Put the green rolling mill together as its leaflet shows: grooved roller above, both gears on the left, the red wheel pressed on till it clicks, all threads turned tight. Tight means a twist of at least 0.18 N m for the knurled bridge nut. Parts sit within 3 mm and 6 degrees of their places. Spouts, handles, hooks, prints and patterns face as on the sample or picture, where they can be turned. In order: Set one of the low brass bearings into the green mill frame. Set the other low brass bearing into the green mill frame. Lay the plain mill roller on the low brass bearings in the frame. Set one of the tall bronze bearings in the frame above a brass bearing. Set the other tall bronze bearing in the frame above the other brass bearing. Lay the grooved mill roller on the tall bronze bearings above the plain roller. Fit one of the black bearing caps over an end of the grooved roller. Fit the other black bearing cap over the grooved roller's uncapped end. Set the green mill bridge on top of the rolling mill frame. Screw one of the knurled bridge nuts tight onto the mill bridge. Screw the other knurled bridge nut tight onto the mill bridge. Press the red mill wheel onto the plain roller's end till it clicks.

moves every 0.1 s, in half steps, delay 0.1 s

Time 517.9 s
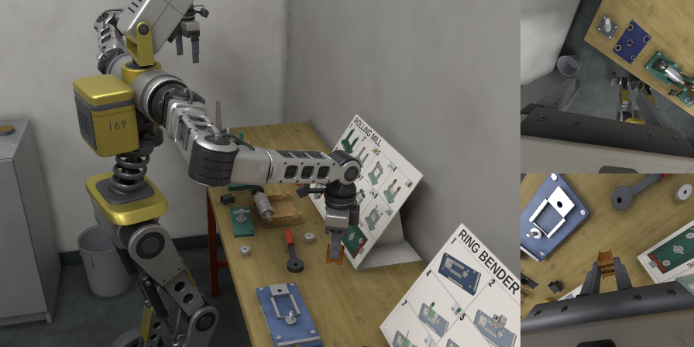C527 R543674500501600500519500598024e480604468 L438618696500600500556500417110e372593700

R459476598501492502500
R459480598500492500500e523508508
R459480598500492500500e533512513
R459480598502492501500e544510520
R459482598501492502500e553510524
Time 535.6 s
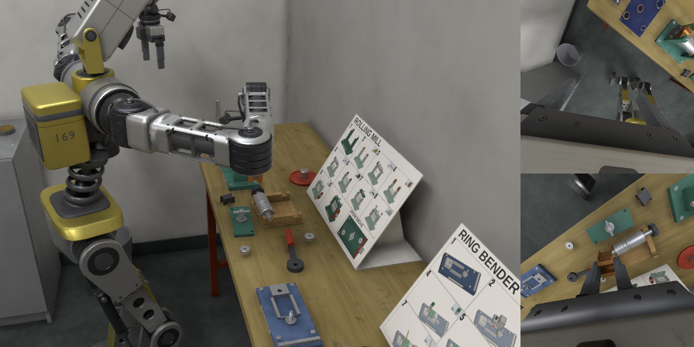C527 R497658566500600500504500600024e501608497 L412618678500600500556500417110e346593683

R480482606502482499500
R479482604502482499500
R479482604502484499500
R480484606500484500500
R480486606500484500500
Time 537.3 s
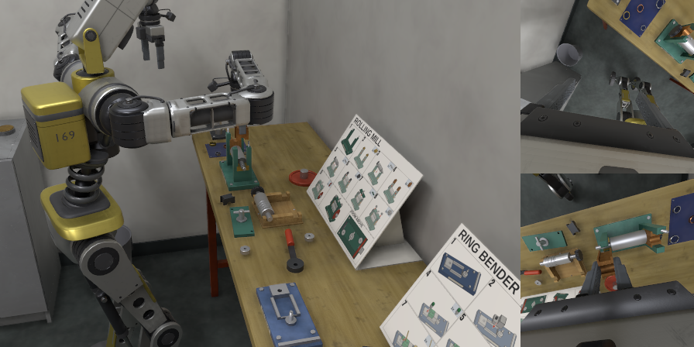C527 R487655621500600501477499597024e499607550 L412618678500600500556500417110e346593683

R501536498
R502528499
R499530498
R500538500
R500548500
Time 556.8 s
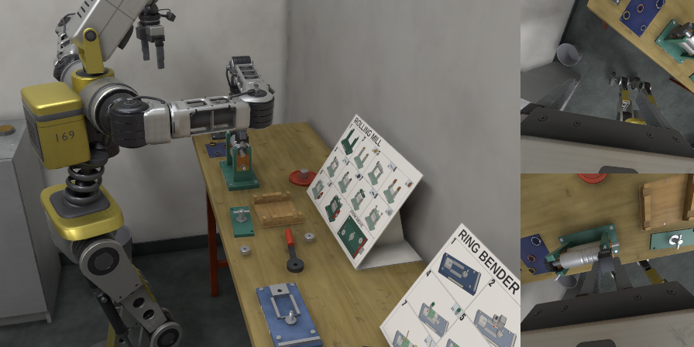C527 R487660621501600500523500403024e499610549 L412618678500600500556500417110e346593683

R499522498
R499520498
R500522500
R500520500
R500512500
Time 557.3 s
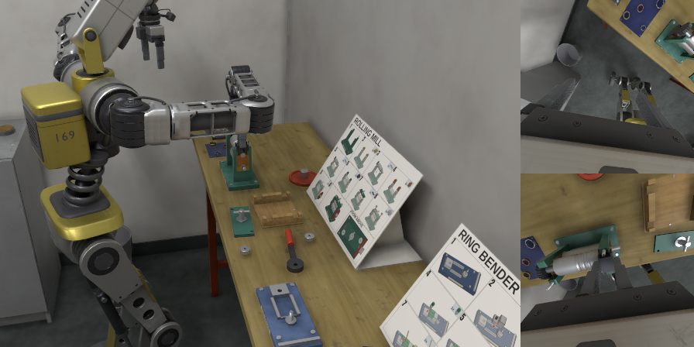C527 R487667621501600500523500403024e499613549 L412618678500600500556500417110e346593683

hold
hold
hold
R500500500501500502512
hold
hold
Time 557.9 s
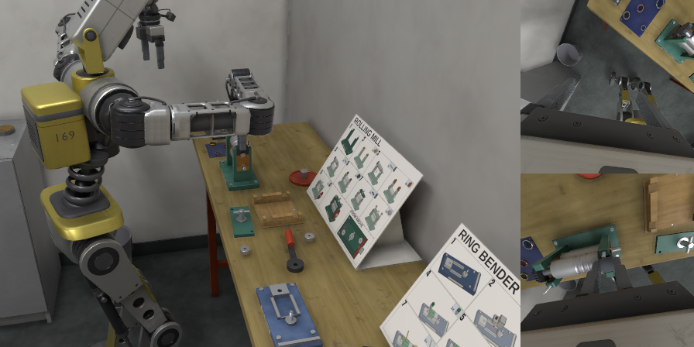C527 R487668621500600501523501403036e499614549 L412618678500600500556500417110e346593683

hold
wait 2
R500476500499500498510
R503454495
R514448464
R527458429500504500500
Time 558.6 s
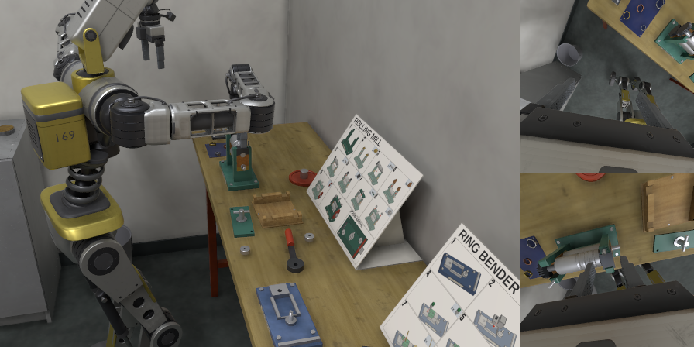C527 R487661619501600501523500403046e500610546 L411618678500600500556500417110e346593683

R537478409499504498500
R539498400498504499500
R540508398498506499500
R540514398499506496500
R541516400499504496500
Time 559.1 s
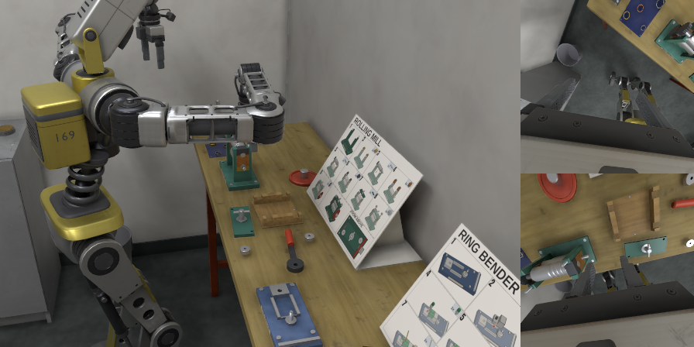C527 R498658593503600500518499402046e505610519 L412618678500600500556500417110e346593683

R541516400499504496500
R541518400499506496500
R539518400499506496500
R539518400499506496500
R539518400499508496500
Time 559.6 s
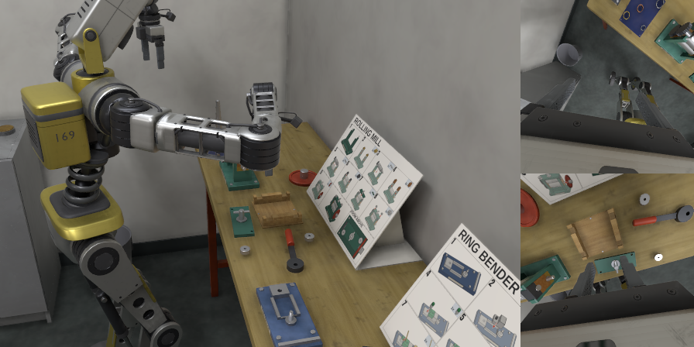C527 R509663565507600500514499401046e498611491 L412618678500600500556500417110e346593683

R541518400498508494500
R541518400498506494500
R541518400501506496500
R541516400501508496500
R541516400500508494500
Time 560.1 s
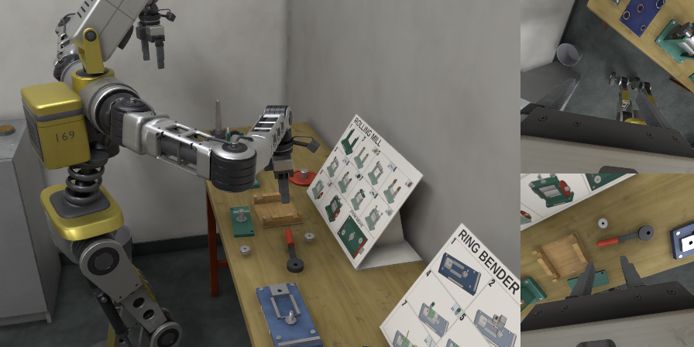C527 R520668537511599499507498400046e484610470 L412618678500600500556500417110e346593683

R541518400498506494500
R541518400499506496500
R541518400501508496500
R541518400500508494500
R538518399500506494500
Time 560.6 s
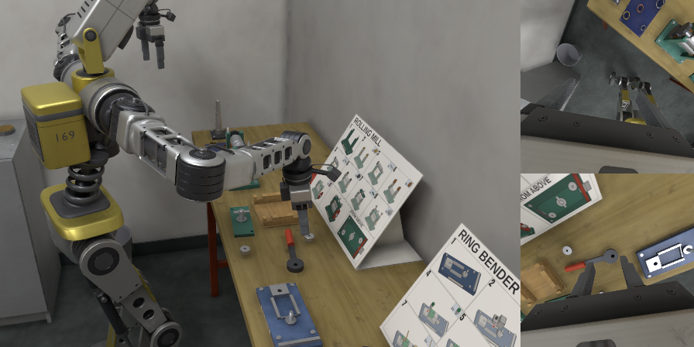C527 R531673509516599498500498400046e472607459 L412618678500600500556500417110e346593683

R539516400501506496500e471498481
R541516400501506496500e479502485
R541518400500506494500e486502489
R539518400498506494500
R539518400499506496500
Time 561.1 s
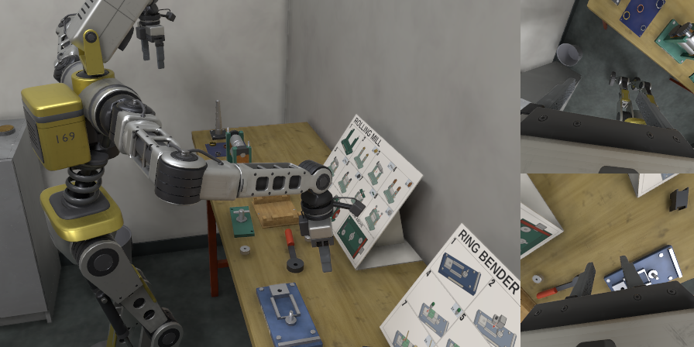C527 R542678481520598498494499400046e466606455 L412618678500600500556500417110e346594683

R541518400501506496500
R541518402501506496500
R539520400499506496500
R538526403499504496500
R537528409501504498500
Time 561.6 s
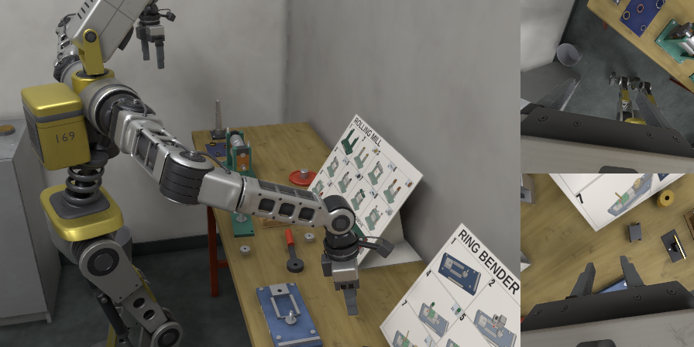C527 R552683454523597497488500401046e472609459 L412618678500600500556500417110e346594683

R528530433499502498500
R516530462
R507518483499500498500
R503506495
hold
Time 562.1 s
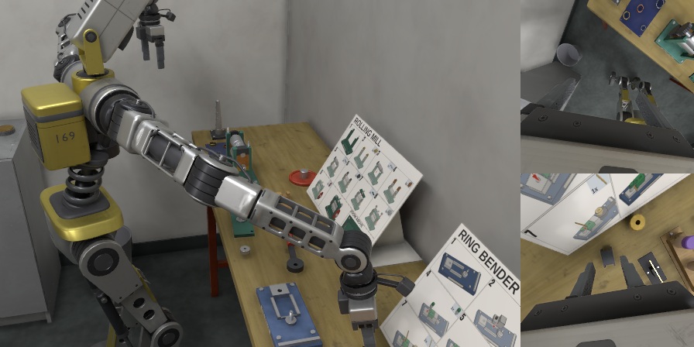C527 R558690441525597497487500401046e480613465 L412618678500600500556500417110e346594683

hold
hold
R500514500500502500500e511500507
R500530500
R502532501
R500526500
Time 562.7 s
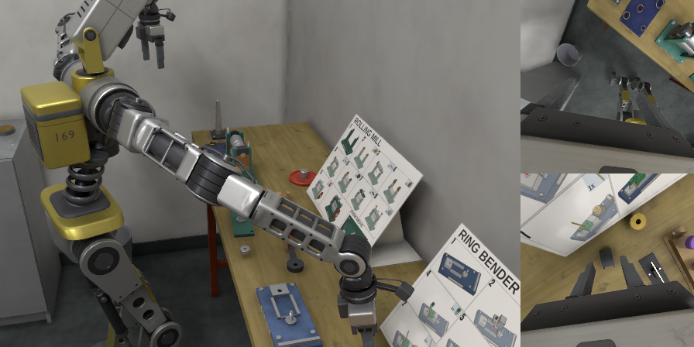C527 R558694441525597497487500401046e482615467 L412618678500600500556500417110e346593683

R500514500
hold
hold
R500500500500500500475
hold
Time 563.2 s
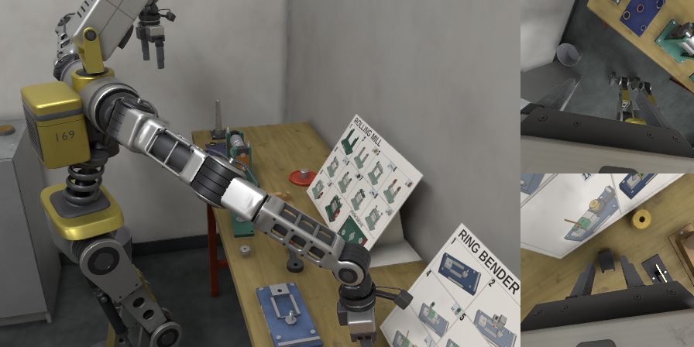C527 R558696441525597497487500401043e482616468 L412618678500600500556500417110e346593683

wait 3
R500500500500500500496
hold
hold
R499478502
R497452509
R488434531501500502500
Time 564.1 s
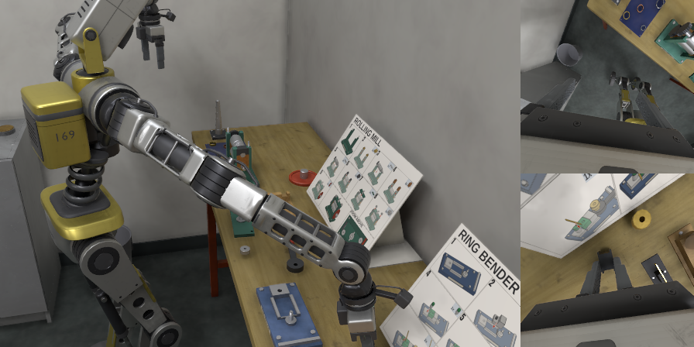C527 R558693441525597497487500401024e480613465 L412618678500600500556500417110e346593683

R479428554501498502500
R471434576500496500500
R466448588500496500500
R464464596500496500500e461494474
R463474599500494500500e472500483
